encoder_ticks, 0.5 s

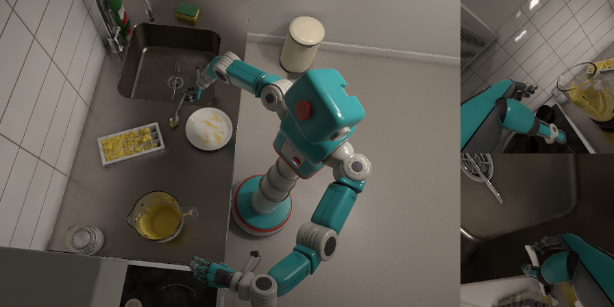R joints 30 75 -128 51 -94 -46 62, 154 -514 -4, 86 -44 -25, -10 34 -93, 15, tips 10 18 83, 16 43 83, 4 44 83, -6 27 43, -14 26 39. L joints 85 24 -41 43 100 -71 -36, 485 87 333, 10 -51 -86, -60 65 -46, 63, tips 10 8 81, 14 -69 82, 3 -70 83, -8 -70 80, -19 -69 68. Torso joints 498. Camera 484 107 1153, -26 -24 -94, -77 63 5
2389,2898,586,2628,975,1526,2753,15,10,18,83,16,43,83,4,44,83,-6,27,43,-14,26,39,3020,2321,1577,2540,3189,1243,1643,63,10,8,81,14,-69,82,3,-70,83,-8,-70,80,-19,-69,68,498

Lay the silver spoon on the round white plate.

2274,2878,684,2565,936,1481,2777,15,10,18,83,16,43,83,4,43,83,-6,27,43,-14,26,38,3022,2320,1577,2539,3189,1242,1644,63,10,8,81,14,-69,82,3,-70,83,-8,-70,80,-19,-69,68,497
